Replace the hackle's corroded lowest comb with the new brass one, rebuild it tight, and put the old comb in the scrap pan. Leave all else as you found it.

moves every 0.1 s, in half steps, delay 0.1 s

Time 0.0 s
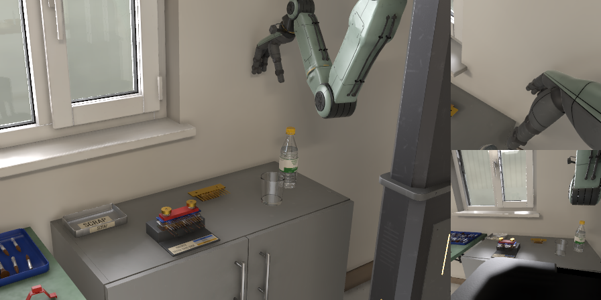C522 R537622721500600500445500583115t519487648i527625649m505626650r484626645e578619636

hold
B497500497
B490500490
B481500480
R505496495 B471501470
B463501461
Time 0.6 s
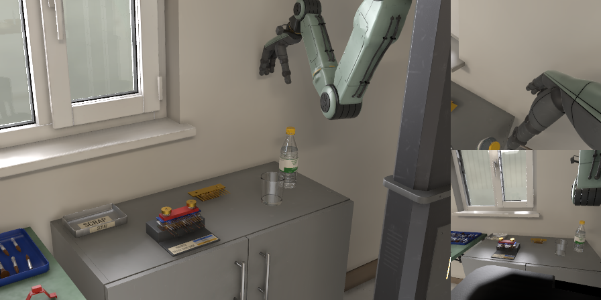C522 R549622719501600500450501586115t519487648i527625649m505626650r484626645e586619630

R507496496 B455502455
B450502449
B445503445
B443503442
R501498496 B441503441
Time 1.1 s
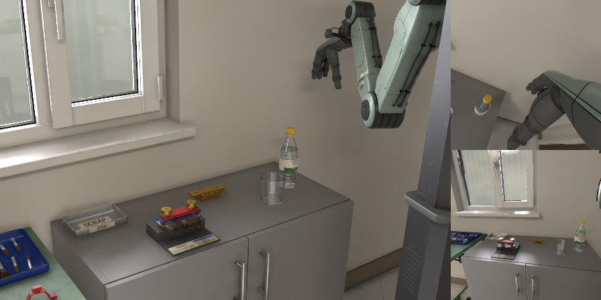C522 R589622704500600500466500594115t519487648i527625649m505626650r484626645e606619613

B442503442
B444503444
B448503448
B453502453
R497502503 B460502460
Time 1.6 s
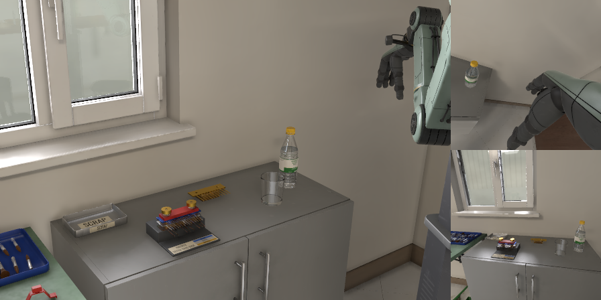C522 R635621673500600500489500599115t519487648i527625649m505626650r484626645e633619579

B467501467
B476501477
R496502505 B486501486
R494502507
R496504507 B500501502
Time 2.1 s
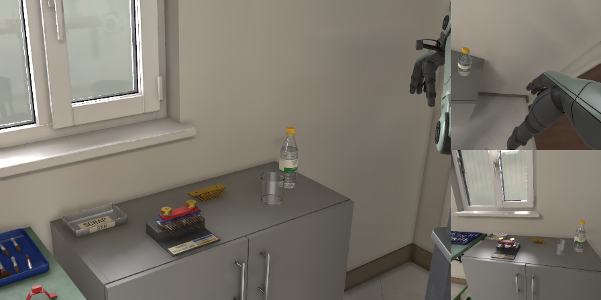C522 R649621660500600500497500600115t519487648i527625649m505626650r484626645e639619567

B500501507
B500501512
B500501517
B500501522
R498500499 B500501526
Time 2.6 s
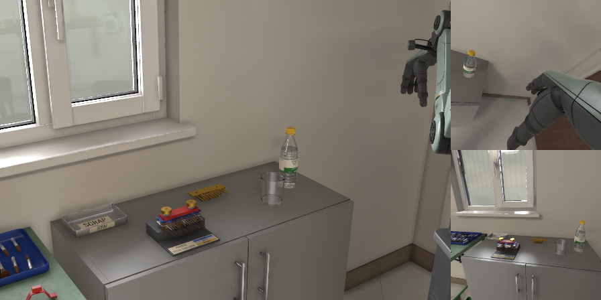C522 R640622662500600500491500600115t519487648i527625649m505626650r484626645e635619567

B500501531
B500501535
R498500499 B500501539
B500501543
R498498499 B500501547
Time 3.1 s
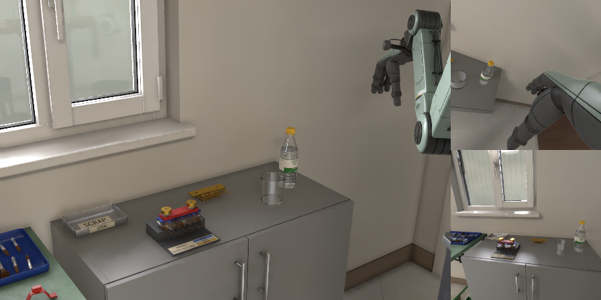C522 R616622662500600500477500597115t519487648i527625649m505626650r484626645e625619568

B500501550
B499501553
B499501556
B500501559
B500501561
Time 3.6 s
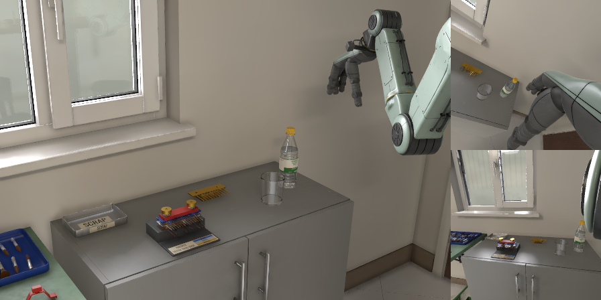C522 R582622656500600500457500590115t519487648i527625649m505626650r484626645e611619566

R498500499 B499501563
B499501566
B500501567
B500501567
B499501568
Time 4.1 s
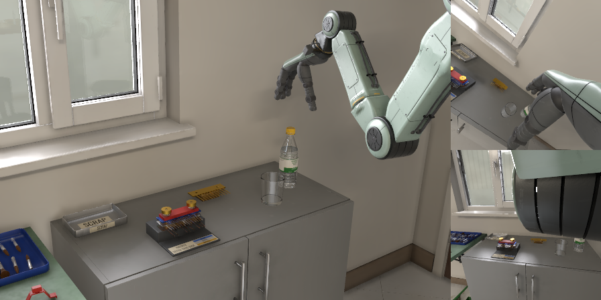C522 R543622639500600500436500577115t519487648i527625649m505626650r484626645e594619559

B499501569
B499501570
B499501569
B499501568
B499501568
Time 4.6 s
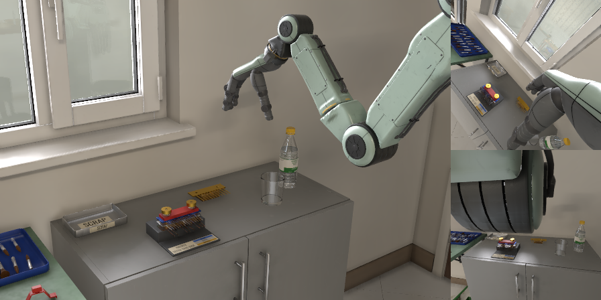C522 R509622611500600500418500557115t519487648i527625649m505626650r484626645e580619548

B499501567
B499501565
B499501562
B499501560
B499501558
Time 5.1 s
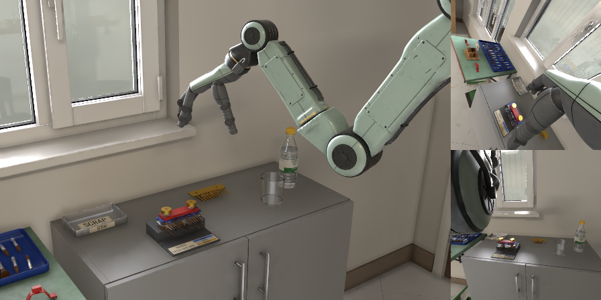C522 R485622578500600500406500535115t519487648i527625649m505626650r484626645e569619534

B499501556
B499501553
B499501549
B499501545
B500502542
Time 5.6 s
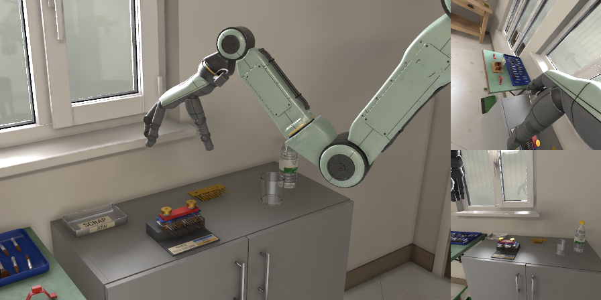C522 R472622548500600500401500515115t519487648i527625649m505626650r484626645e563619522

R501500502 B500502538
B499502532
B499502529
B499502526
B499502521
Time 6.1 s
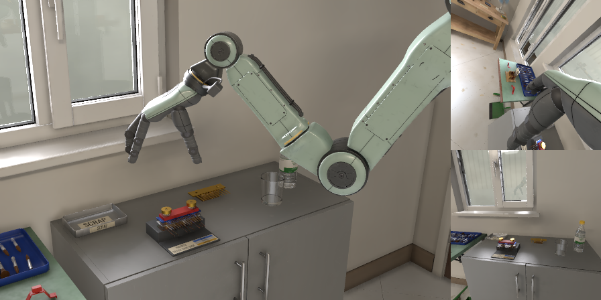C522 R467622528500600500400500502115t519487648i527625649m505626650r484626645e561619514

B499502516
R499500502 B499502511
B499502505
B500502500
B505502494
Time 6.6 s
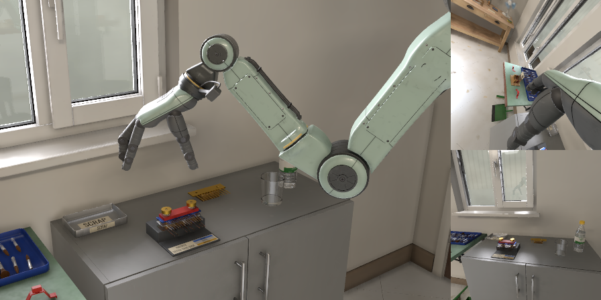C522 R466622523500600500400500499115t519487648i527625649m505626650r484626645e560619511

B514501484
B525501470
R493506502 B534500456
R492506506 B541499446
B547497439
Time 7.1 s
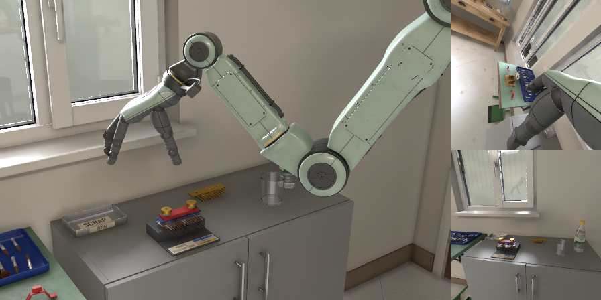C522 R455622531500600500400500504115t519487648i527625649m505626650r484626645e550619514

B553496435
B556495435
B559495436
B560494438
B559494440
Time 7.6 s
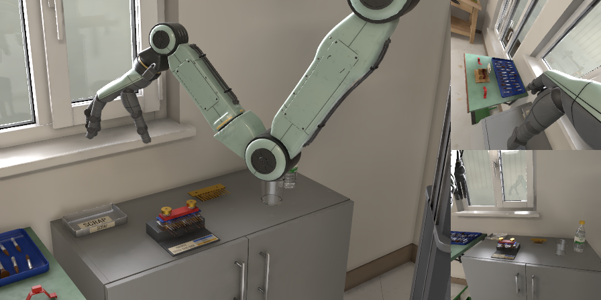C522 R433622573500600500404500527115t519487648i527625649m505626650r484626645e520619535

B556494446
B551495453
B546495460
B539496467
B530496477
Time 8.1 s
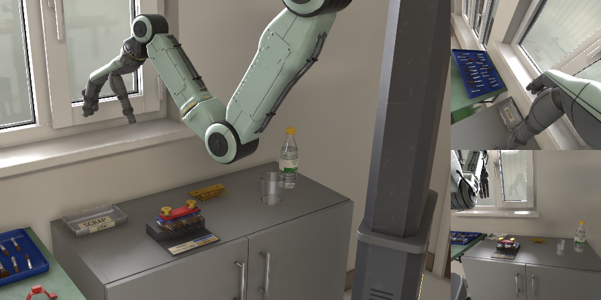C522 R422622609500600500410500544115t519487648i527625649m505626650r484626645e501619556

R501498496 B521497485
B513497494
R504496495
hold
hold
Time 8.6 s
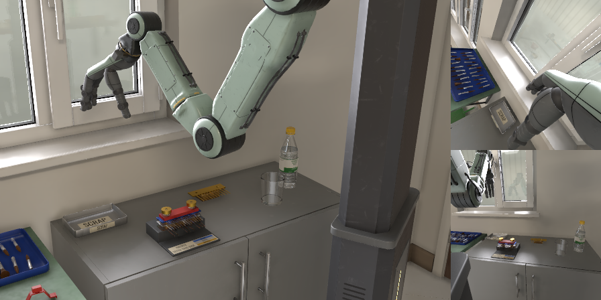C522 R419622615500600500411500546115t519487648i527625649m505626650r484626645e497619560

hold
hold
hold
hold
hold
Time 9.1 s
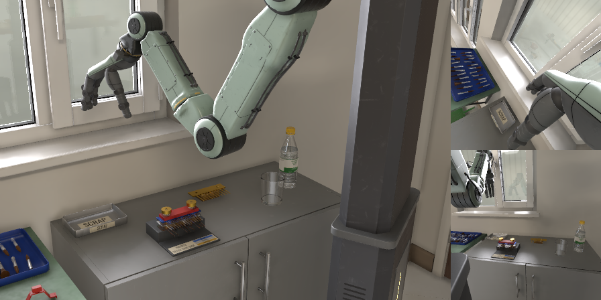C522 R420622615500600500412500547115t519487648i527625649m505626650r484626645e497619560

hold
hold
R499504502 B500500500
R500516500e500514500
R500530500e500532500
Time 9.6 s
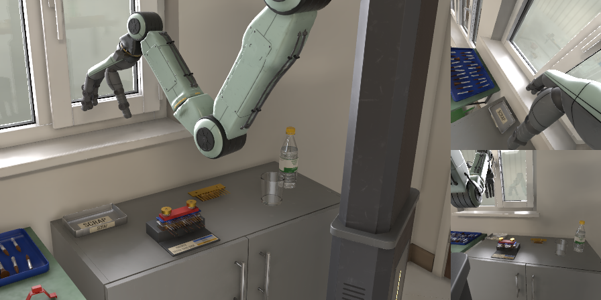C522 R420623616500600500412500547115t519487648i527625649m505626650r484626645e497620560

R501542498e500542500
R500544500e501544498
R500540500e500540500
R500526500e497532503
R500510500
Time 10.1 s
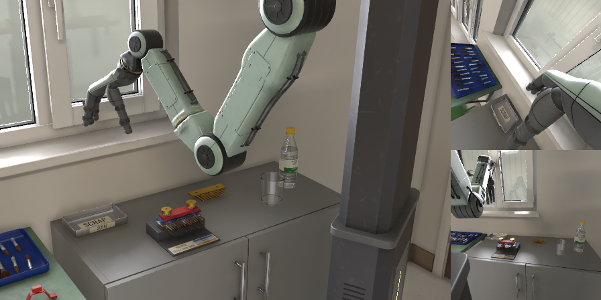C522 R420634615500600500412500547115t519487648i527625649m505626650r484626645e497631560

hold
hold
hold
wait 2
Ri501500500r500497500
Ri502500500m501500500r500471500
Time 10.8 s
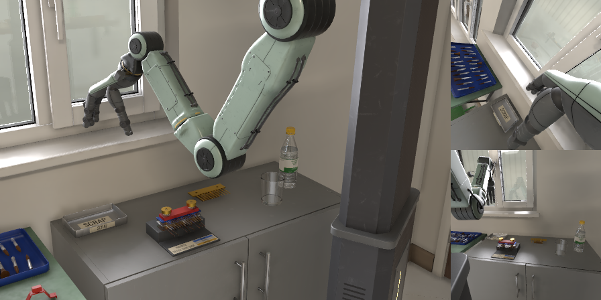C522 R420634616500600500412500547115t519487648i527625649m505626650r484626645e497632560

Ri503500500m502500500r501436480
Rm503500500r502432450
Rr503457443
Rr502486460
hold
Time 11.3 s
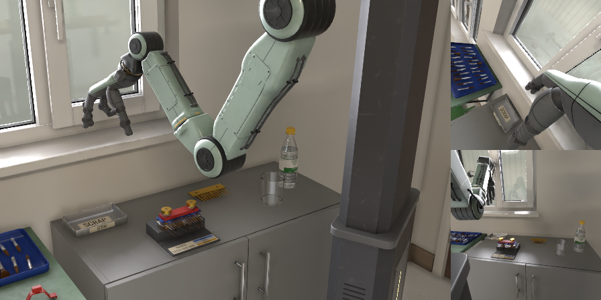C522 R420634615500600500412500547115t519487647i530625649m508626650r486549593e497632560

Rr500499492
R502500501t500502501i500495501m500498500r500501495
R510498501t500505501i500492501m500494500r500501497
R522500504500504500500t500508501i500490500m500491500
R536516506500512500500t500511501i500490500m500490500
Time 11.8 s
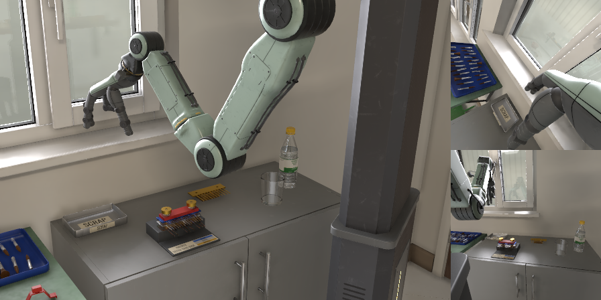C522 R421634615500600500412500547114t520489648i530620650m508623650r487549580e497632560

R546532506500518500500t500510501i500490500m500490500
R550542506500526500500i500490500m500490500
R550546508500532500500t500504499i500490500m500489500
R544544506500534500500t500503498i500490500m500489500
R538538506501534498500t500506499i500489500m500489500
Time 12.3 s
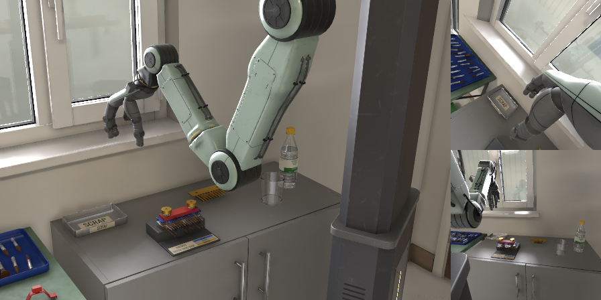C522 R434644618499600500425500567082t520503649i530602650m508605650r487549580e509638551

R534534505501534498500t500508499i500489500m500489500
R532532505500534500500t500510500i500489500m500489500
R532532505502534501500t500510500i500495500m500490500
R532532503502534499500t500511500i500496500m500495500
R532530503501534498500t500511500m500497500
